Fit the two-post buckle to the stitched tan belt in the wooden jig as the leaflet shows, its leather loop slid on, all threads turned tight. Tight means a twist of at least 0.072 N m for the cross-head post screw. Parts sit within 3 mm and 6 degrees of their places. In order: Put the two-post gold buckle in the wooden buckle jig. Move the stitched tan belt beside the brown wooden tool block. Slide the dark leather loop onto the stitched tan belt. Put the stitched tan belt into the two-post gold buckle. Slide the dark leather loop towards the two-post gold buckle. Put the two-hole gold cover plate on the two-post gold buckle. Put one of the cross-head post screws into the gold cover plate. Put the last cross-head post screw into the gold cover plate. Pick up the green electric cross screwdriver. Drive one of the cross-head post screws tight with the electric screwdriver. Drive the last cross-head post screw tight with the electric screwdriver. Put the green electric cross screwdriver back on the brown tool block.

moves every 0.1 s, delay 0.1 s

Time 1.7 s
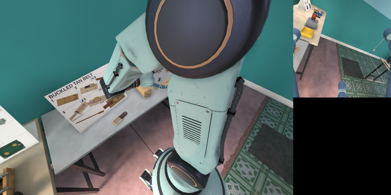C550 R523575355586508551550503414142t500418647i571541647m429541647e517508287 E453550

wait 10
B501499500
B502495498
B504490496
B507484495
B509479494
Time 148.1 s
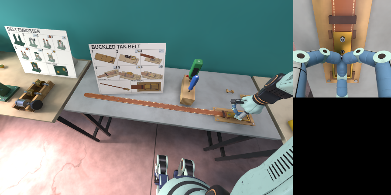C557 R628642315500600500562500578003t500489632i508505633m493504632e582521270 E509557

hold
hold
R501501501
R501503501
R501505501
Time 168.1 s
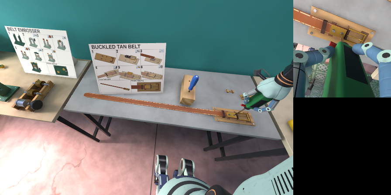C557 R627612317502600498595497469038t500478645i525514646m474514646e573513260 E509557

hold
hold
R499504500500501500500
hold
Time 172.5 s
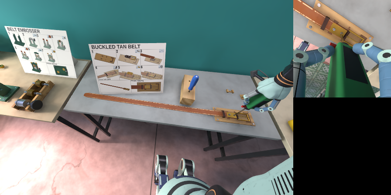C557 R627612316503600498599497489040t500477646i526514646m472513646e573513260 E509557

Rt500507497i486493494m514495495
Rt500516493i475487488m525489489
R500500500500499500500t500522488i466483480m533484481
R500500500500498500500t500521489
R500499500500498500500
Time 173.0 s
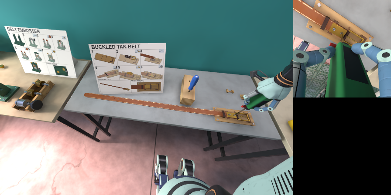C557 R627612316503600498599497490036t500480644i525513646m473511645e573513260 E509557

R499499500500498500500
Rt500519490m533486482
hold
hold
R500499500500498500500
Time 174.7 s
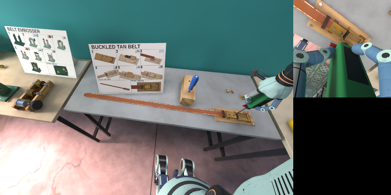C557 R627610316503600499600497493036t500480644i524513646m473511645e572512259 E509557

R500495500
hold
R500498500
hold
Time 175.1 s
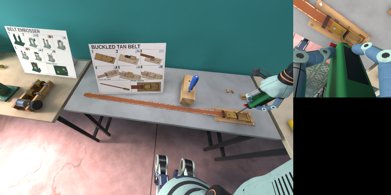C557 R627609316503600498600497492036t500480644i524513646m473511645e572512259 E509557

hold
R495496501t500518491i467485480m535488481
R490494501499500499500
R485494502499500498500
R482497503500500497500
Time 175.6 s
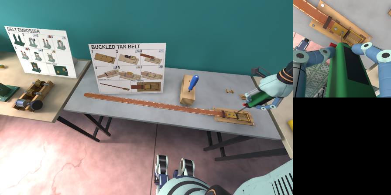C557 R624608317504600498600496492036t500480644i524513646m473511645e569511258 E509557

R486499502500500498500
R492500501
R497500501
hold
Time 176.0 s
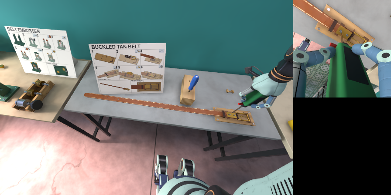C557 R619608318506600498599493492036t500480644i524513646m473511645e567510256 E509557

Ri466486480
hold
hold
R500501500
R500503500
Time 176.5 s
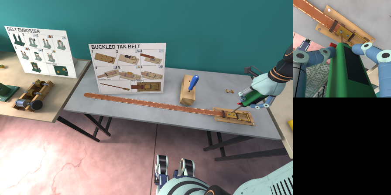C557 R619608318506600498599494492036t500480644i524514646m473511645e567510257 E509557

R500504499
R500504499
R500504500501500501500t500517492m536488480
R500503500
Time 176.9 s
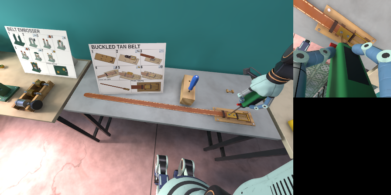C557 R619610318506600498600494492036t500480644i524514646m473511645e568511257 E509557

R500503500500500500500
R500503500
R500504500
R500504500
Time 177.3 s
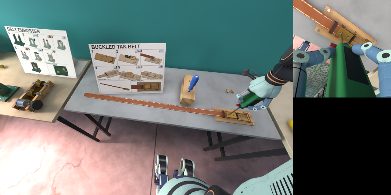C557 R619612318506600498600494492036t500480644i524514646m473511645e568511258 E509557

R500499500
Rt500516492i465485479m535489480
hold
hold
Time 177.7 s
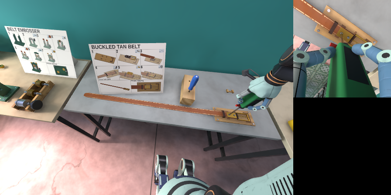C557 R619612318506600498600494492036t500480644i524514646m473511645e568511258 E509557

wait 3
R500501500
R500503500
R500504500500501500500
hold
R500504500500501500500
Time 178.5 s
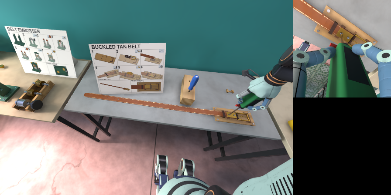C557 R619612318506600498599494491036t500480644i524514646m473512645e568511258 E509557

Rt500515493
hold
R500504499500501500500
hold
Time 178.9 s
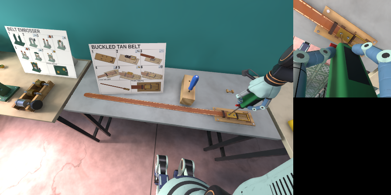C557 R619612318506600498599494491036t500480644i524514646m473512645e568511258 E509557

hold
R500504500
R500504500500501500500i464486478m536489481
hold
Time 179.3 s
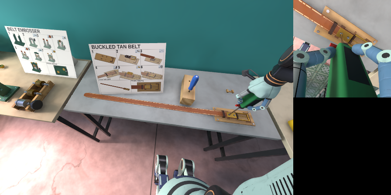C557 R619612318506600499599494490036t500480644i524514646m473512645e568511258 E509557

hold
R500504500499501501500
hold
R500504500500501500500
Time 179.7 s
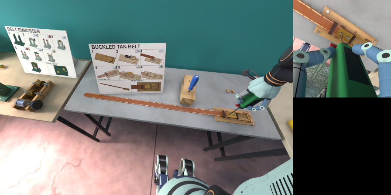C557 R619612318506600498599494489036t500480644i524514646m473512645e569511258 E509557

R500504499t500514494i465486479
R500504499500501500500
hold
R500504500500501500500
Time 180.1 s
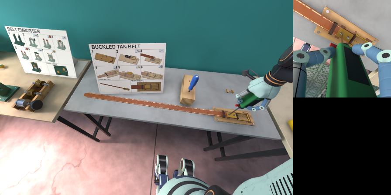C557 R619612318506600498599494487036t500480644i524514646m473512645e568511258 E509557

hold
hold
R500505499500501500500
hold
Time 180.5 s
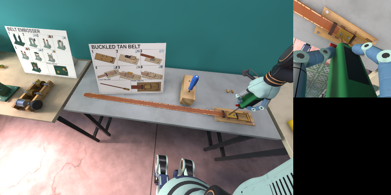C557 R619612318506600498599494487036t500480644i524514646m473512645e568511258 E509557

R500504499
R500504500500501501500
hold
R501504499499501500500
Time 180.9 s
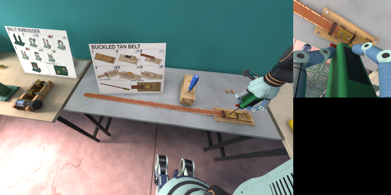C557 R619612318506600499599494485036t500480644i524514646m473512645e568511258 E509557

hold
R500504500500501500500
hold
Rt500513494i464486478m536490480
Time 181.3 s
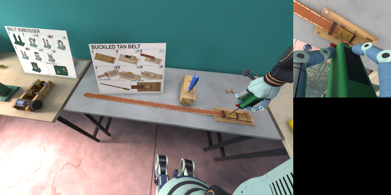C557 R619613318506600498599494484036t500480644i524514646m473512645e569511258 E509557

R500504499500501500500
hold
R500505500
Ri463489479m535488481
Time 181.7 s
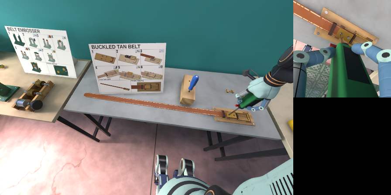C557 R619613318506600499598494483036t500480644i525512646m474513645e568511258 E509557

R500504500
R500504499499501501500
hold
R500499500500500500500t500512495i460492478m534482479
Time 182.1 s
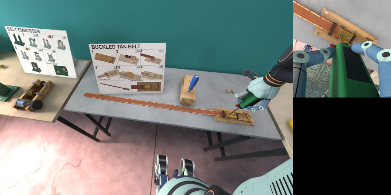C557 R619613318506600498598494484036t500481644i528509646m477518645e569511258 E509557

Ri458496478m531478479
Ri457498478m530474478
hold
Rt501511495i456499477m530473477
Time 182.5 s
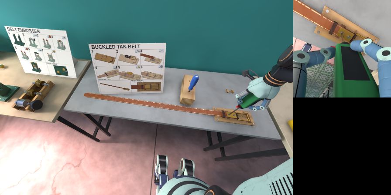C557 R619613317506600497599494486036t500481644i529508645m478520645e568511258 E509557

Ri455500477m529472478
R501500501501501500500t501506498i463502484m520477487
R500500501501499500500t501503499i469504489m514480490
R500500501501497500500t501501500i475505493m510482493
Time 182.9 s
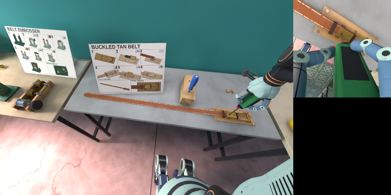C557 R619613317506600498599494489037t500480645i528508646m477518645e568511258 E509557

R500500500501495500500t500501500i479505495m508484495
R500500499501493500500t501500500i482505496m507486496
R499500499500493500500i485505497m506489497
R499500500500494500500t500500499i488505497m506491497
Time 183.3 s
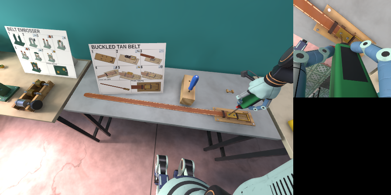C557 R619612317506600499600494501038t500477646i526510646m473515646e568511258 E509557

R500501500500494500500t500501500i489505498m506493498
R500501499500494500500t501500500i491504498m506493498
R500500499500495500500i492504499m506495498
R500500500500496500500i493503499
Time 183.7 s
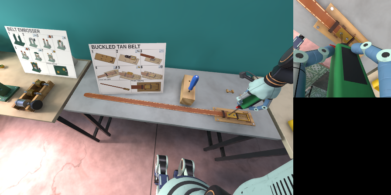C557 R619612317506600499599494510039t500477646i525512646m471513646e568511257 E509557

R500501500500497500500
hold
hold
Ri495499499m507500499
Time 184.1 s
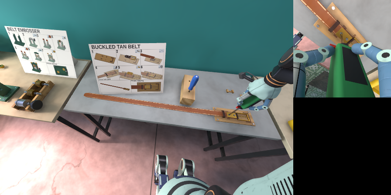C557 R619612317507600500599494513039t500477646i525513646m471513646e568511257 E509557

Rt500504498i491496497m511497497
Rt500512494i481491491m522491491
Rt500520489i470485482m532484483
R500500500500498500500t500521489i468485480m533483481
R500499500500495500500i468486481m533484482
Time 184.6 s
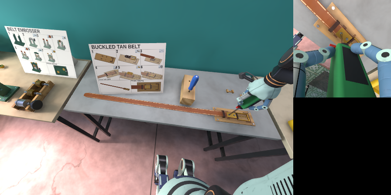C557 R619613317507600500599494513036t500480644i525511645m473513645e568511257 E509557

R500499500501495500500t500519490
R500499500501496500500
R500499500500497500500
hold
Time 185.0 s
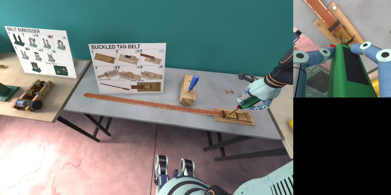C557 R619613317507600500598493520035t500480644i524511645m472513645e568511257 E509557

hold
R499499500501499500500
R499499499501498500500
R500498499
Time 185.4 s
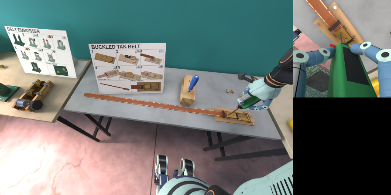C557 R619613317507600501597493522035t500480644i524511645m472513645e567510256 E509557

hold
R500498501500502501500t500518491i468487482
R500498501500504500500
R500498500500503500500
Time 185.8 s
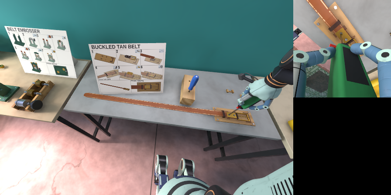C557 R619612317506600501598494520035t500480644i524511645m472513645e567510257 E509557

R500497500500500500500
R500497500500498500500
R500497500500497500500
R500496500500499500500
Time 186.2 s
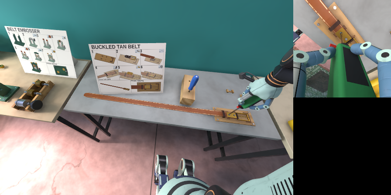C557 R619612317506600500598494521035t500480644i524511645m472512645e567510256 E509557

R500494500i467487482m534485482
R500494499500501500500
R500495499
R500496500
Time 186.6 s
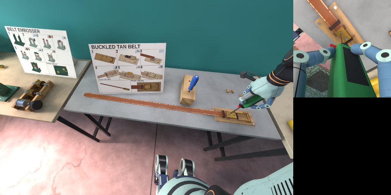C557 R619610317506600500598494521035t500480644i524512645m472513646e567510256 E509557

Ri467487481m535485481
hold
hold
R500491500
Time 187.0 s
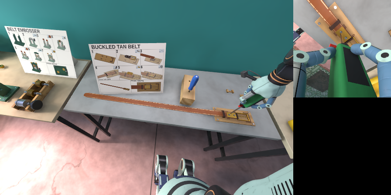C557 R619609317506600500598494520035t500481644i524512645m472513646e567510256 E509557

R498481501
R492470508501502499500
R484463517501504499500
R473468527503507499500m536486481
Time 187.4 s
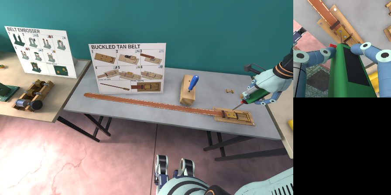C557 R616597321507600501598493518035t500481644i523512645m472513646e564508253 E509557

R465479534505510499500
R461488539505512499500
R461493540505513500500
R460497540504513501500
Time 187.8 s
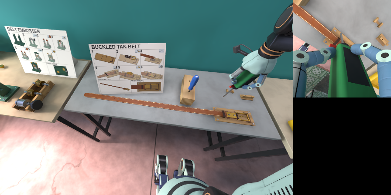C557 R600591337509599507600491500035t500481644i524512645m472513646e561509255 E509557

R460499540502513502500
R460501541499514502500
R461502540497513502500
R463503538496511501500
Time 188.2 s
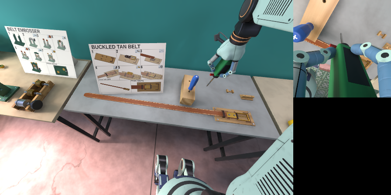C557 R583591354508600504598493480035t500481644i523512645m472513646e560515268 E509557

R466503536495510500500t500516492i467487480m536487480
R471503530496508500500
R477504524497506500500
R486505514
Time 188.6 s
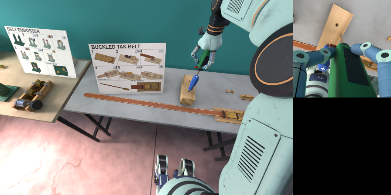C557 R570593367508600496594491468035t500481644i524512645m472513646e558526284 E509557

R493506506
R498503502
hold
hold
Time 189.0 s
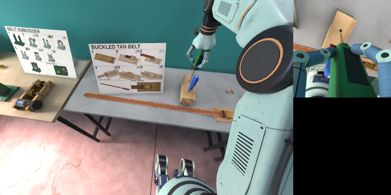C557 R568595369508600496594491468035t500481644i524512645m472513646e557528286 E509557

hold
R500500500500501500500
R500502501
R500505502
R500507503t500515493i466487480m537487479
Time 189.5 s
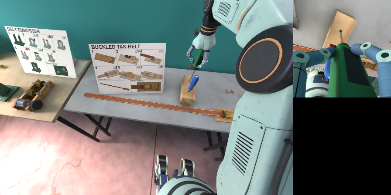C557 R568596370508600496594491467035t500481644i524512645m472513646e557529287 E509557

R500509502
R500511500
R500516499
R500520499
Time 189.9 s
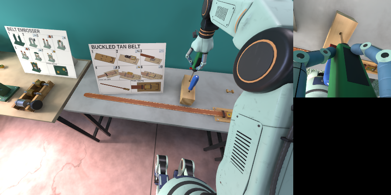C557 R568600370508600496594491467035t500481644i524512645m472513646e557530288 E509557

R500521500
R500520500
R500518500
R500515500
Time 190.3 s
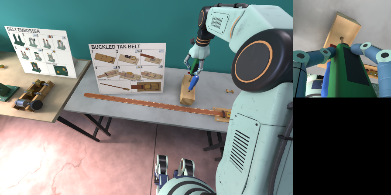C557 R568610370508600495594491467035t500481644i524512645m472513646e557531289 E509557

R500509500
R500505500
hold
hold
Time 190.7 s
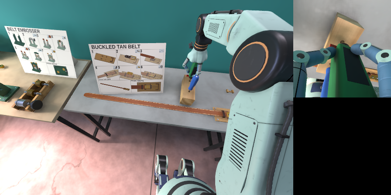C557 R568614370508600495594491467035t500481644i524512645m472513646e557532290 E509557

hold
R500500500t500508497i481493492m520492493
Rt500501500i499500500m501500500
Rt500498500i502501500m498501500
Rt500496500i503502500m497502500
